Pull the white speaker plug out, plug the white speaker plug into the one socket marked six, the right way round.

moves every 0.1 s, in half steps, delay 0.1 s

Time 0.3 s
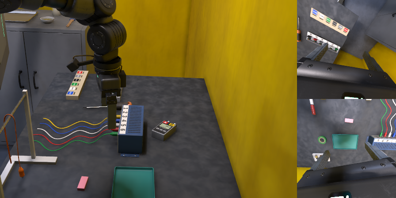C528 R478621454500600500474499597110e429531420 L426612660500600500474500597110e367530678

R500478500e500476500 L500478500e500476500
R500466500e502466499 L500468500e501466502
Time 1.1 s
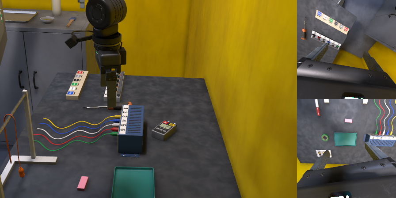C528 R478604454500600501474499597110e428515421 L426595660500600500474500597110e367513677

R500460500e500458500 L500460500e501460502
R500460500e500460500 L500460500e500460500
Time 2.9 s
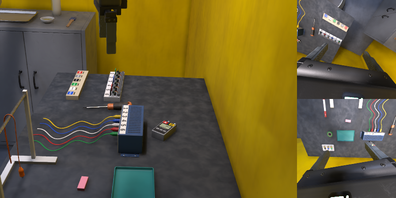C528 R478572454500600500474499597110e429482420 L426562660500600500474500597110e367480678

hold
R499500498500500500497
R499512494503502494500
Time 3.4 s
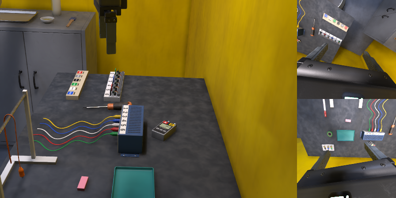C528 R478574453503600502475499597107e427484416 L426562660500600500474500597110e367480678

R498560467511508471486
R499572469514510467500
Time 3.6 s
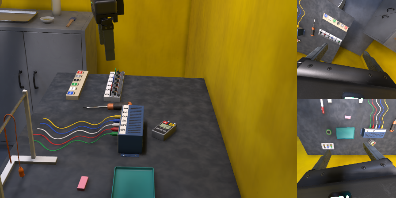C528 R478579450512599504478498597094e423492408 L426562660500600500474500597110e367480678

R499574473514510467491
R498572480512510473500
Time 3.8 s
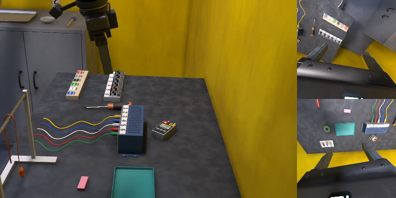C528 R478585448521597508480496598093e420498403 L426562660500600500474500597110e367480678

R498564488510508476500
R498558492506508478490e459656454
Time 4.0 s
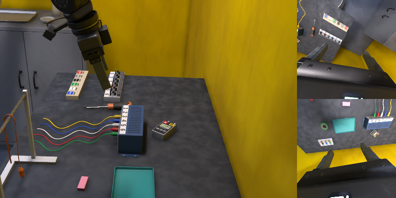C528 R478594445533594512484493598084e413517393 L426562660500600500474500597110e367480678

R498554501506506483500e468670472
R497548504506504485500e471634489
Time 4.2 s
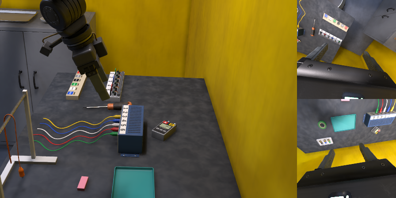C528 R478600445541590514486492599074e409536389 L426562660500600500474500597110e367480678

R496544497502506487500e469588494
R494544497503506489500e465576499
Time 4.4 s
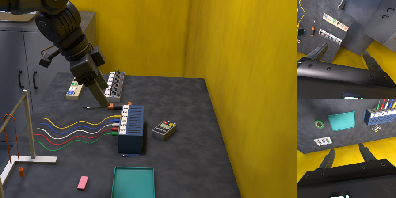C528 R477605445545588515487490599074e406546389 L426562660500600500474500597110e367480678

R497544504505506488489
R495568516505506484500
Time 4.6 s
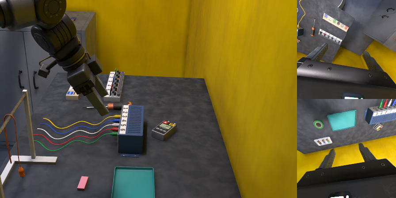C528 R477610445549586515488489599067e402554389 L426562660500600500474500597110e367480678

R494588531505508481490
R490596544506510485500
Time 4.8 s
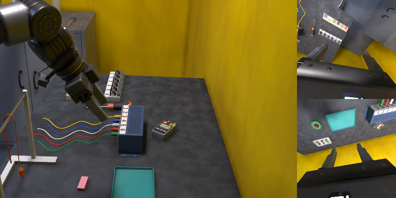C528 R477618447555582515490488599056e397567392 L426562660500600500474500597110e367480678

R490590556503508489491
R491584567501506493500
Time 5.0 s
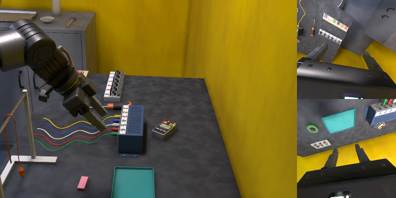C528 R476628451559580514493487599046e392580397 L426562660500600500474500597110e367480678

R491576578500506496491
R491568587498506496500
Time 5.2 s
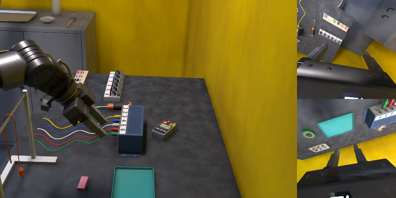C528 R475637458561578513495487599037e390593404 L426562660500600500474500597110e367480678

R491564592497504499492
R492556593496504502500
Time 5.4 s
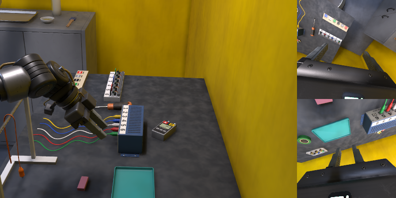C528 R474644468562578511497488599028e388604414 L426562660500600500474500597110e367480678

R491550596496504505493
R493542600494502506500
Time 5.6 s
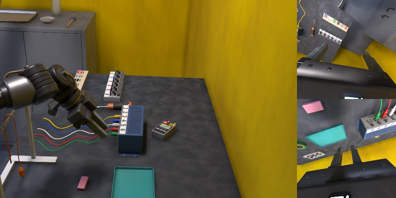C528 R474648475561579510498489599027e387609419 L426562660500600500474500597110e367480678

R494538601494502506500
R493532602495502507500
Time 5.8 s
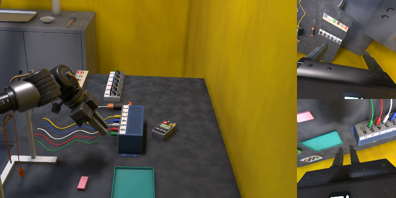C528 R473653488559580507499492600020e387616430 L426562660500600500474500597110e367480678

R500502500500500500500
R502500499
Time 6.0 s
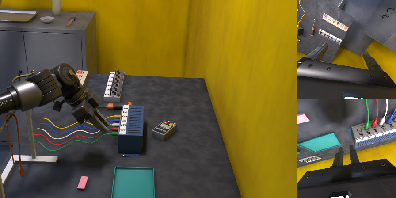C528 R473653488559580507499492600020e387616430 L426562661500600500474500597110e367480678

hold
hold
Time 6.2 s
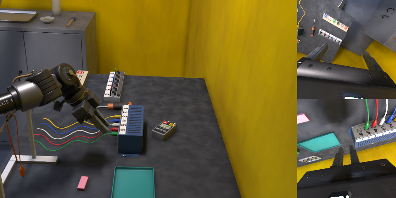C528 R473653488560580507499492600020e388616430 L426562660500600500474500597110e367480678

hold
hold
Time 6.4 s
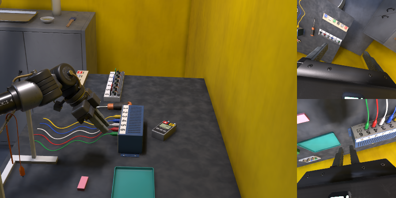C528 R473653488559580507499492600020e387616430 L426562660500600500474500597110e367480678

hold
hold
